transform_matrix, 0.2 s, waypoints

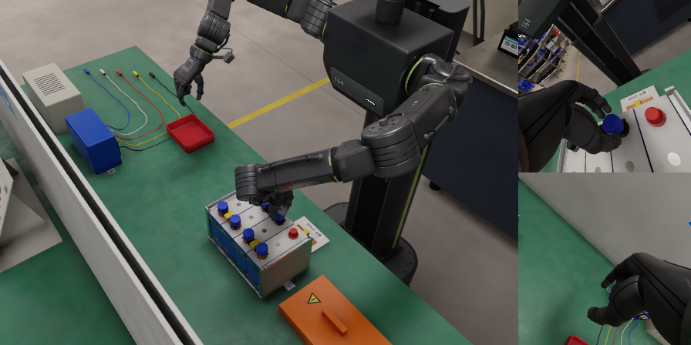R 465 -288 268, 0 0 -100, 100 1 0, 21, tips 13 16 105, 13 62 105, 5 36 62, -8 34 56, -18 33 50. L 461 100 157, 0 0 -100, 95 31 0, 32, tips 13 -17 104, 20 -62 105, 5 -61 105, -8 -34 55, -18 -33 50. Base. Camera 959 684 1055, -42 -57 -71, -80 60 0
right matrix: -0.009 1.000 -0.001 0.465 1.000 0.009 0.001 -0.288 0.001 -0.001 -1.000 0.268; gripper: 0.021; thumb: 0.013 0.016 0.105; index: 0.013 0.062 0.105; middle: 0.005 0.036 0.062; ring: -0.008 0.034 0.056; little: -0.018 0.033 0.050
left matrix: -0.308 0.951 0.001 0.461 0.951 0.308 0.000 0.100 0.000 0.001 -1.000 0.157; gripper: 0.032; thumb: 0.013 -0.017 0.104; index: 0.020 -0.062 0.105; middle: 0.005 -0.061 0.105; ring: -0.008 -0.034 0.055; little: -0.018 -0.033 0.050
base: 0.000 0.000 0.000

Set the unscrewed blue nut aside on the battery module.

right matrix: -0.009 1.000 -0.001 0.465 1.000 0.009 0.000 -0.287 0.000 -0.001 -1.000 0.268; thumb: 0.012 0.016 0.105; index: 0.013 0.062 0.106; ring: -0.009 0.034 0.056
left matrix: -0.282 0.959 0.006 0.462 0.959 0.282 0.008 0.103 0.006 0.008 -1.000 0.157; thumb: 0.012 -0.016 0.104
